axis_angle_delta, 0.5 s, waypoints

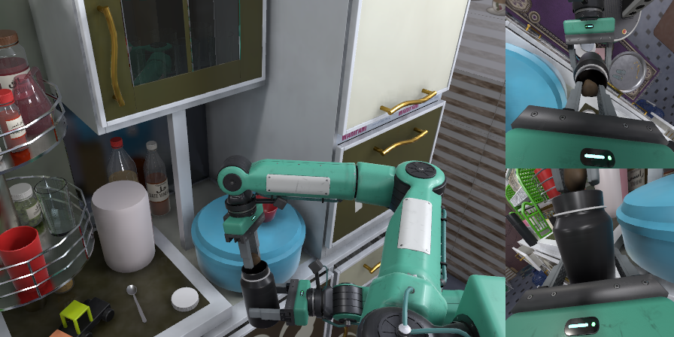R 418 452 61, 7 98 -16, 98 -10 -15, 79. L 442 470 171, -18 -19 -97, -94 32 11, 28. Camera -328 385 898, 84 9 -53, 11 -99 0

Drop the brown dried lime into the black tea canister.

right position: 0.0 0.0 0.1; rotation: -0.50 -0.21 0.84 0.1; gripper: 6.9
left position: -0.1 -0.1 -0.3; rotation: -0.79 0.61 0.02 0.2; gripper: 5.6
